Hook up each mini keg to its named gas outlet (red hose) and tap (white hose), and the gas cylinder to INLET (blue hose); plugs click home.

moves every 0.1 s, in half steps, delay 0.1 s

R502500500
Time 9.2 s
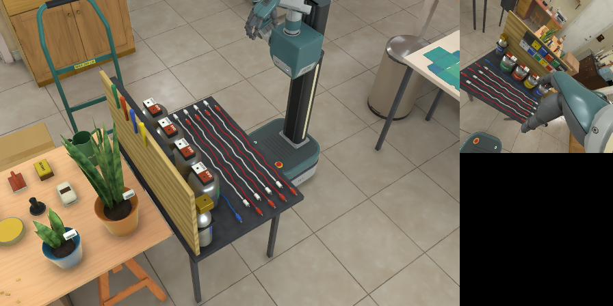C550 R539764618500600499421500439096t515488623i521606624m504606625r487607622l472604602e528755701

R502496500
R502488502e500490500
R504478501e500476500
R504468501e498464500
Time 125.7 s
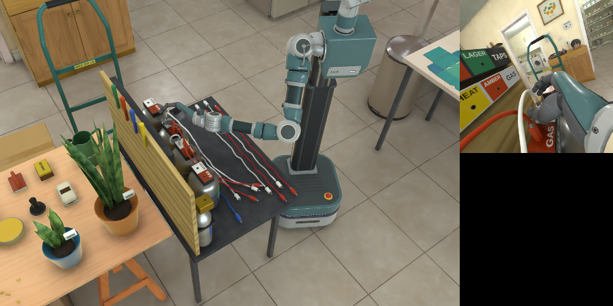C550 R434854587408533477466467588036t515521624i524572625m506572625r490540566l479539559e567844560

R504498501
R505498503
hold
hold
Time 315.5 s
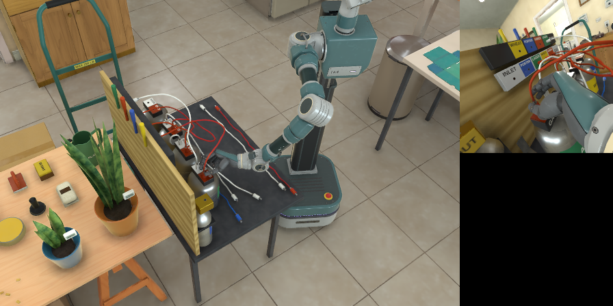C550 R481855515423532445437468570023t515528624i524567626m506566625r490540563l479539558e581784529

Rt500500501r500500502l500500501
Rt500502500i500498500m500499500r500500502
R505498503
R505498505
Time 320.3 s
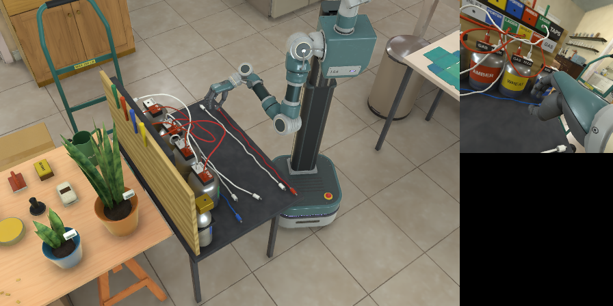C550 R487873627469588464413458474022t515528624i524565625m506565625r490540566l479539560e567862593

R518538592532488483500e504518590
R518546590532488483500e505512586
R513554587532488483500e508506578
R508566578532490485500e510502565
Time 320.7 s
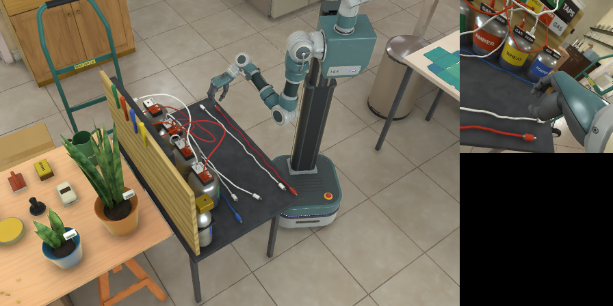C550 R491882647483597483412477459022t515528624i524565625m506565625r490540566l479539560e568865611

R504576564530490485500e510500551
R500590542528488488500e511500531
R499590522525488490500e510500515
R501556506515492494500
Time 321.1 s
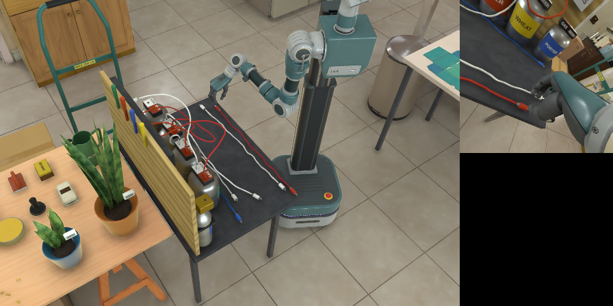C550 R491899660494600503414496448022t515528624i524565625m506565625r490540566l479539560e571865619

R502518500
hold
hold
hold
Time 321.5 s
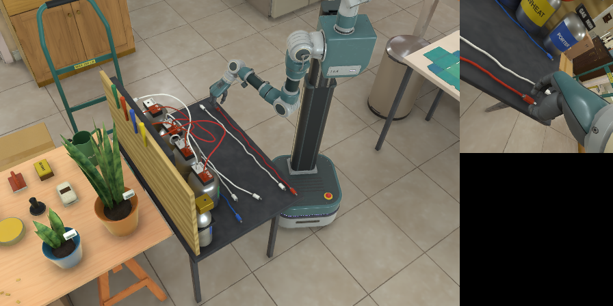C550 R492904661495600507416500446022t515528624i524565625m506565625r490540566l479539560e571865619

hold
R499498496
hold
hold
R502500498
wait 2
R499508496
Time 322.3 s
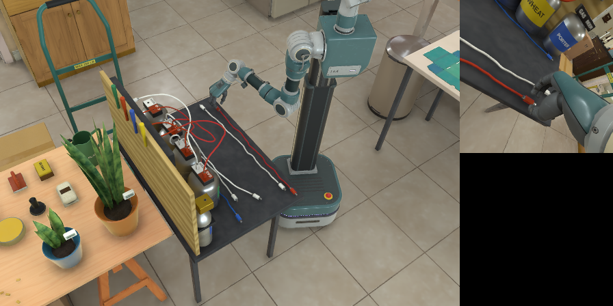C550 R491904660495600507416500446022t515528624i524565625m506565625r490540566l479539560e571865619

R497522492502500500500
R497532492
R501534496
R504524497
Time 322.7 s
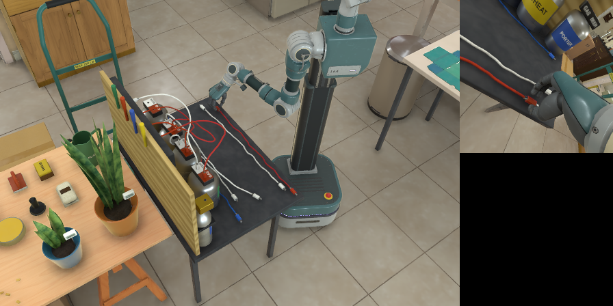C550 R491909659496600507416500446022t515528624i524565625m506565625r490540566l479539560e571865618

hold
R504506499
hold
Ri500501501
R504508499t500504500i500497500m500495500
R504512499i500496500
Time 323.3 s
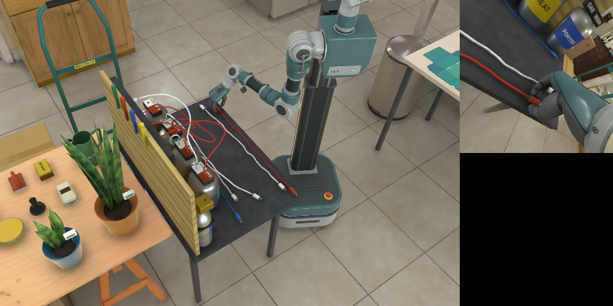C550 R491910659495600507416500446022t515528624i524564625m506565625r490540566l479539560e572865618

R504514499t500504500i500496500m500495500
Rt501505500i500496500m500495500
Rt501503500i500495500m500495500
Rt501500500i500495500m500500499
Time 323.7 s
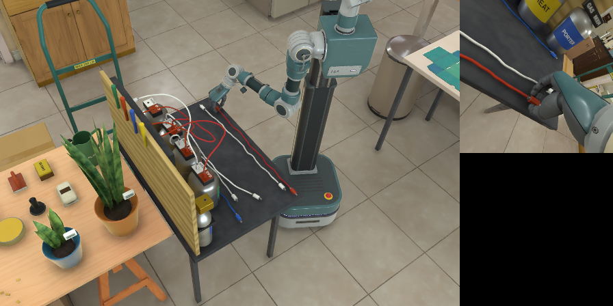C550 R490910659495600507416499447016t515530625i524562626m506559626r490540566l479539560e571865618

Ri500494499m500501499
Ri500493499
hold
Rt501509498i499497499m500497499
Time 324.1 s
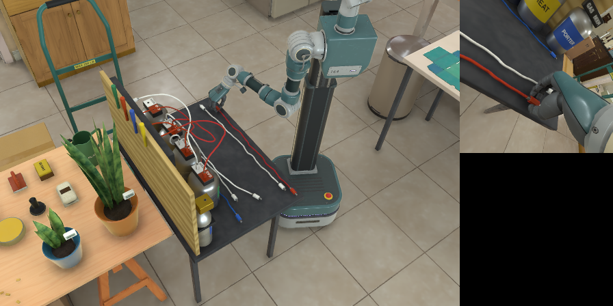C550 R490910659495600507415499447015t515529625i525558626m507560625r490540566l479539560e571865618

Rt502522493i497492497m499492497r500500498l500501498
Rt504533487i496486494m499487494r500500497l501500497
Rt504533485i497483493m499485492r500500497l501500497
Rr500500497l501501497
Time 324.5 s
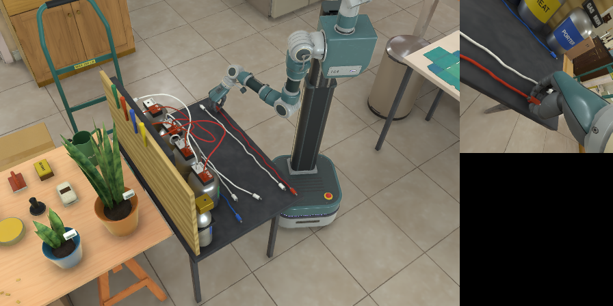C550 R490910659495600507416499446011t515533624i523558625m506559625r490540563l479539557e571865618

Rt504530487i497484494m499486493r500500497l501500498
R508508501t504527489i496486495m499487494r500500497l500500498
R505498503t503525490i497487495m499488494r500500497l500500498e495500497
R503490506t503524491i498487495m499489495l500500498
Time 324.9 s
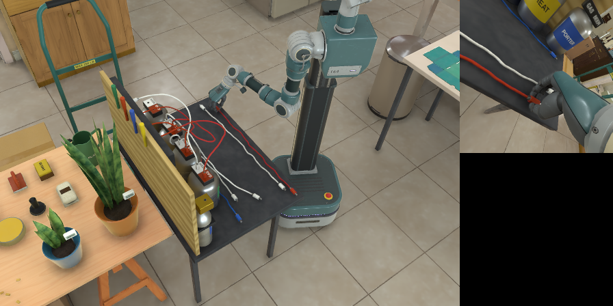C550 R490910659495600507416499446011t515533624i523558626m507559625r490540560l479539554e571865618

R500480502t503523491m498489495r500501498l500501498
R502480500t503522492i497488495
Rr499501498l500501499
Rm499490495r499501499l500501499
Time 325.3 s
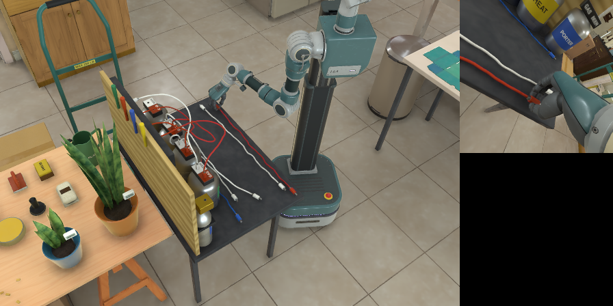C550 R490907660496600507415500447011t515533624i524558625m506559625r491541558l479540552e571865618

hold
R500494498t503521493m500491496r500502499l500501499
R491460491502506498500
R479422483501512496500t502521492i498489496e470498488
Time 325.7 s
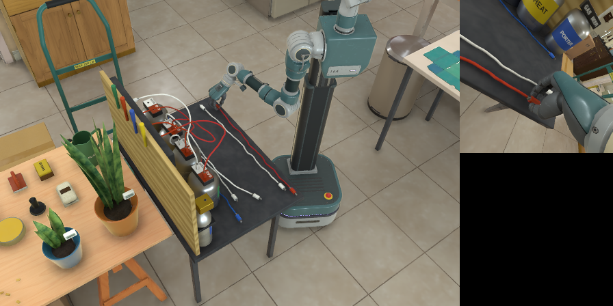C550 R490907660496600507416500446011t515532624i523558625m506558624r490542557l478542551e571865618

R466406473499522494500e452496479
R459410468493530491500e441494475
R458416466489536494500e437490469
R458420466485538496500e436486465
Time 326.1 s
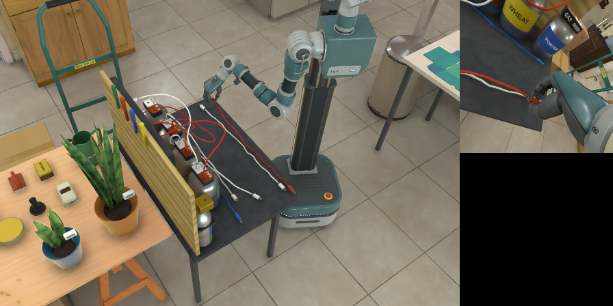C550 R483888654502600505407504462011t515532624i523558625m506559624r490543556l478542551e560864612

R463424467484538500500e442484462
R465426469484536504500e446482462
R471432472485536506500
R474436474483536509500
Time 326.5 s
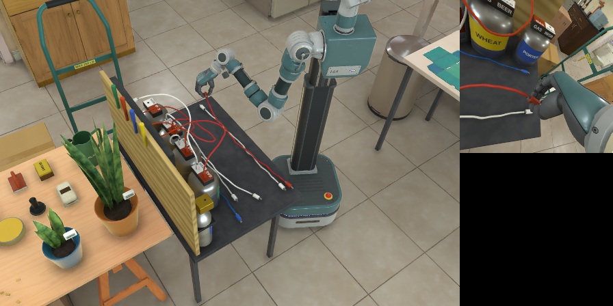C550 R474872647501600493401500489011t515532624i523558625m506559624r490543556l478542551e549860604

R476442475483534511500
R478446477484534513500
R481452479484534515500
R483456478482534515500
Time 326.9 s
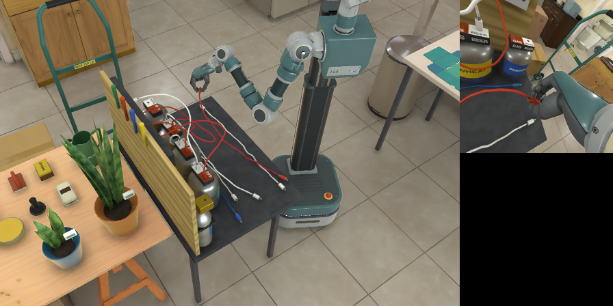C550 R469861641490598483401492515011t514532624i523558625m506559624r490543556l478542551e543856594

R485462478482534515500
R485468478480532515500
R485472480480532515500
R485476480478532515500e495468438
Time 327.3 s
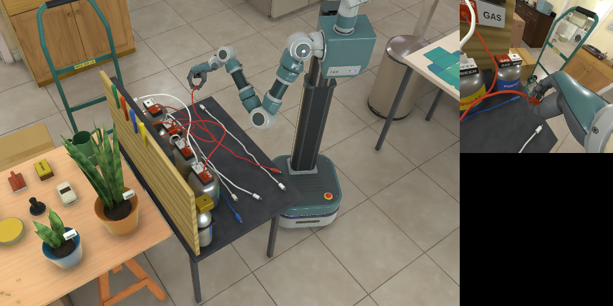C550 R465854637476594475408486536011t514532624i523558625m506559624r490543556l478542551e542853586

R485480480478530517500e499466438
R487484482476528518500
R487490482474526518500
R487492482473524520500
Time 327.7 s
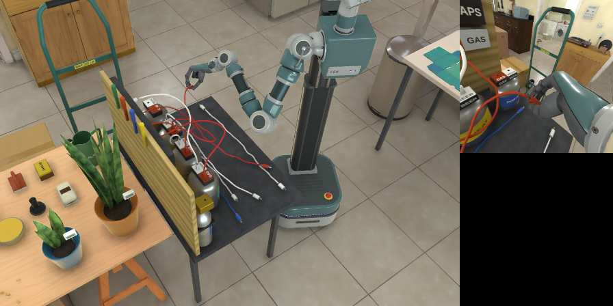C550 R460849632457584467422484560011t514532624i523558625m506559625r490543556l478542551e542844570

R487496484473522520500
R488500486473520522500
R486504488471518523500
R488506488471518525500
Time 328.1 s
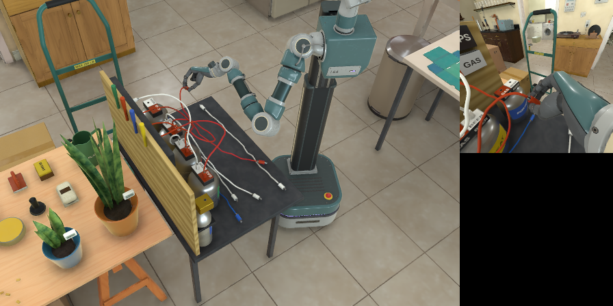C550 R457848628440569460435486574011t514532624i523558625m506559625r490543556l478542551e544839562

R488506490472516527500
R490508489474514526500
R491510491474514526500
R489510492474514528500
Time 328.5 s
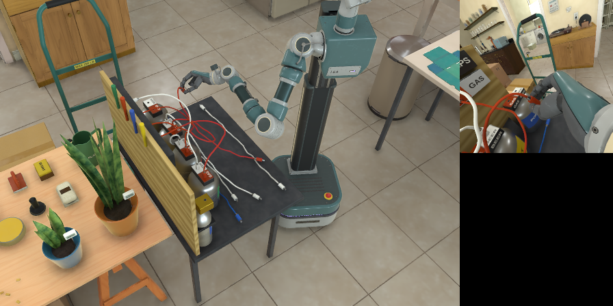C550 R453849625424548456446491583011t514532624i523558625m506559625r490543556l478542551e548837557

R488510490474514530500
R486512488474516528500e515496490
R475510482473518524500e505484483
R466508473473520520500
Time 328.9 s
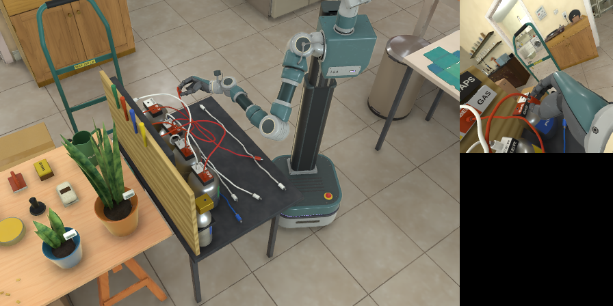C550 R449851623412523458456497590011t514532624i523558625m506559625r490543556l478542551e551836555

R474506478482514513500
hold
R500498502498500500500
hold
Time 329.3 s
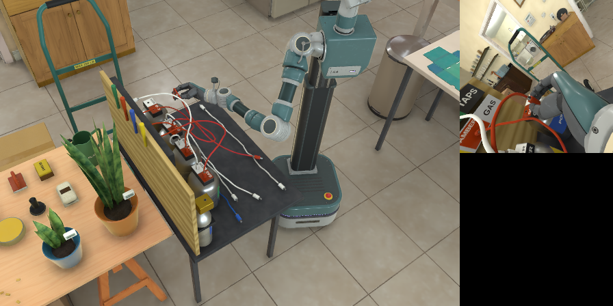C550 R445851619408512464464503593011t514532624i523558625m506559625r490543556l478542551e552834553

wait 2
Rt503520493i499490496m499490495
R503498504
R503496506
hold
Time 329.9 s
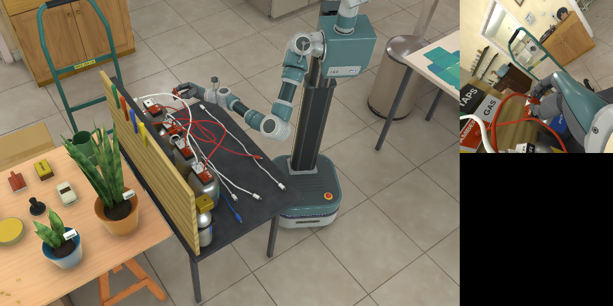C550 R445851619408512463463504593011t514532624i524558625m506559625r490543556l478542551e551834553

hold
R502500502
hold
R487500496
R455502485498500498500
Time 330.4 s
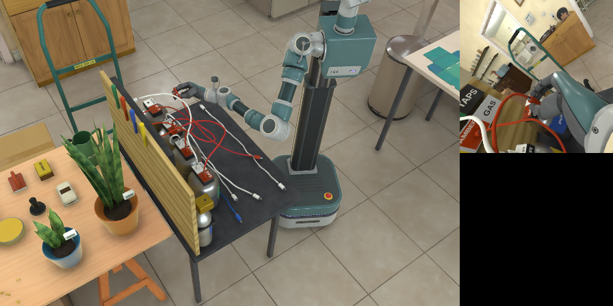C550 R445851620408512463463504593011t514532624i524558625m506559625r490543556l478542551e551834553

R429502472
R420504468497500496500e450478506
R429506472e453480507
R440508477e463490512
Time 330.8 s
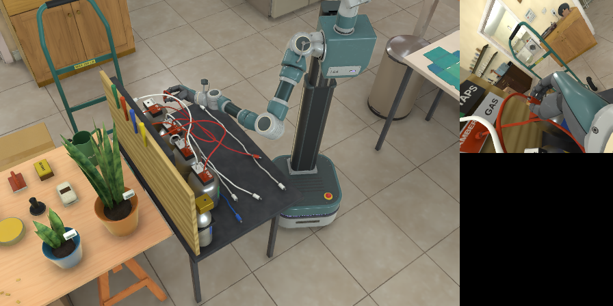C550 R430852613408513463463506593011t514532624i524558625m506559625r490543556l478542551e542830555

R455510483e476504518
R472514490500502498500e487510518
R485514496
hold
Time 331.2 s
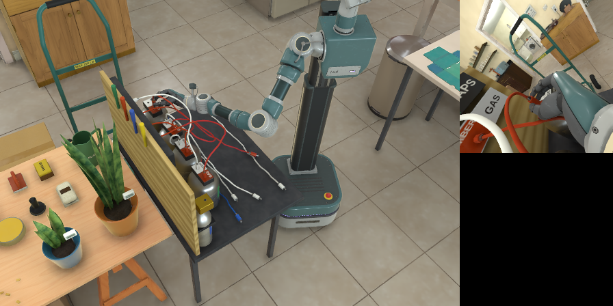C550 R421855610408513464464506593011t514532624i524558625m506559625r490543556l478542551e539832558

Rt503522492i498490496m500491496
hold
hold
hold
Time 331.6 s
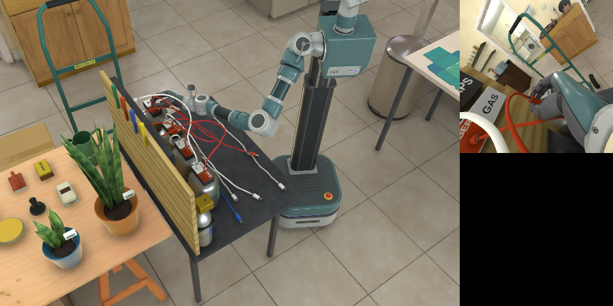C550 R421856610408513464464506593011t514532624i524558625m506559625r490543556l478542551e539832558

hold
hold
hold
hold
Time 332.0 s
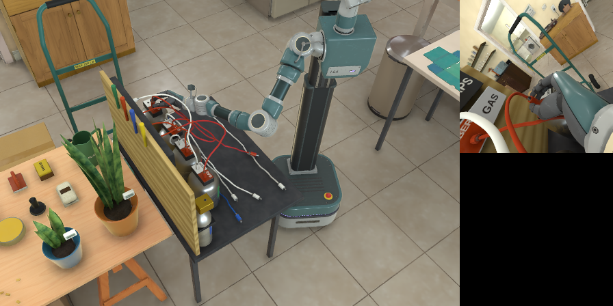C550 R421856610408513464464506593011t514532624i524558625m506559625r490543556l478542551e539832558

hold
hold
hold
hold
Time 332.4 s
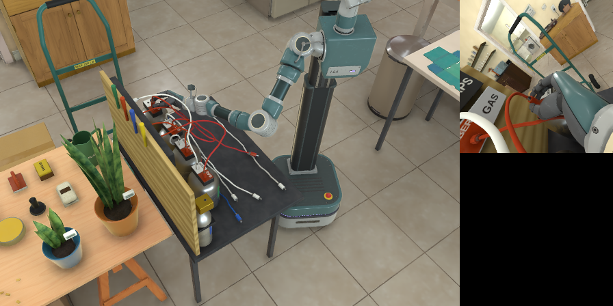C550 R421856610408513464464506593011t514532624i524558625m506559625r490543556l478542551e539832558

hold
R502502500497500496500
R502504500495500491500
R502506500495500493500
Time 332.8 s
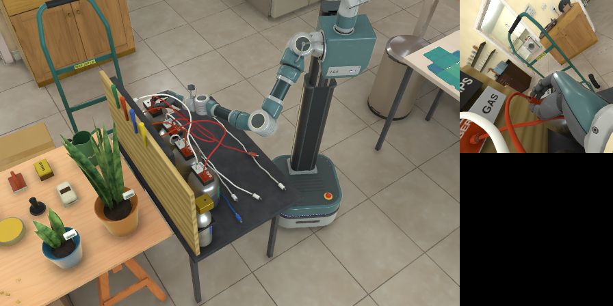C550 R421856609408515463464508593011t514532624i524558625m506559625r490543556l478542551e537829556

R502508502497500496500
R502510500
R502512500
R504512497
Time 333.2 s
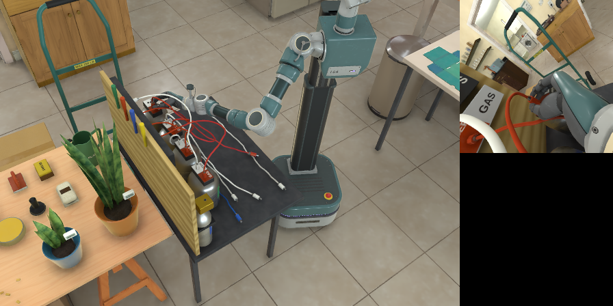C550 R421858609408516463465511593011t514532624i524558625m507559625r490543556l478542551e537829556

R503508495
R502506500500500498500
R500504502
hold
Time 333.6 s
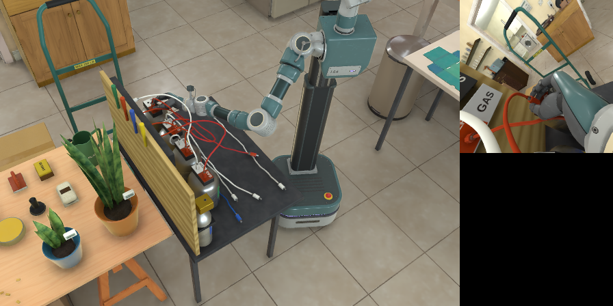C550 R421859609408517463465511593011t514532624i524558625m507560625r490543556l478542551e537829557

R502502500
hold
hold
hold
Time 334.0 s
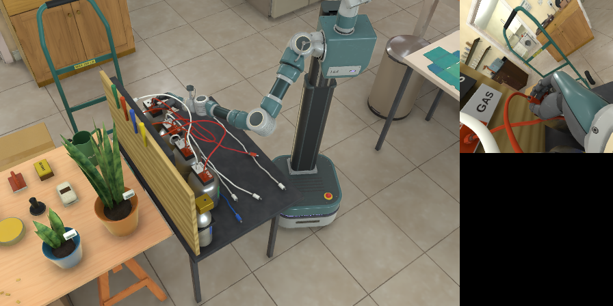C550 R421859609408517463465511593011t514533624i524558625m507560625r490543556l478542551e537829557

R502510498507500503500t504530487i497485494m499485493
R502520498513500506500t505532486i497484494
R503522495513500504500t504533485m498484492
R504518497509500503500t504533485i496483493
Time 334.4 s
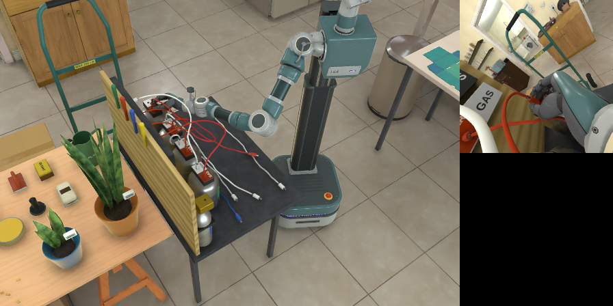C550 R421860609408516464465506593011t515533624i524558625m508559625r490543556l478542551e541835560

R504516499
R502518502504500497500
R500518502504500497500
R500520500
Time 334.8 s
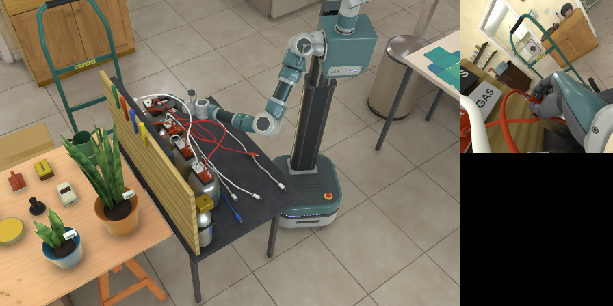C550 R421860609408516465465500594010t516534624i523559626m506559625r490543556l478542551e544841564

R500520498
R501518496
R502510498493500493500
R502502500487500492500
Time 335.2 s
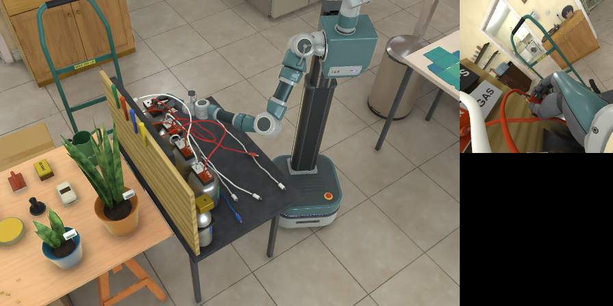C550 R421860609408515465465499594010t516534624i523559626m506559625r490543556l478542551e543839563

R502502502487500494500
hold
hold
hold
